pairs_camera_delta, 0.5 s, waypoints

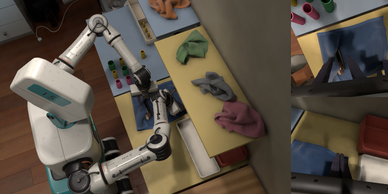R 194 52 1647, 52 19 83, 44 77 -45, 3. L 3 26 1641, 7 47 88, 98 -20 3, 50. Base. Camera 1515, -9 -47 -88

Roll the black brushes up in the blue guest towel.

R: position x=+0 y=+0 z=+0 rotation rx=-0.1 ry=+0.1 rz=+0.0 grip=-3 | L: position x=+6 y=-11 z=-17 rotation rx=+0.5 ry=+3.0 rz=-1.7 | base forward=+0 left=+0 turn_left=+0.0
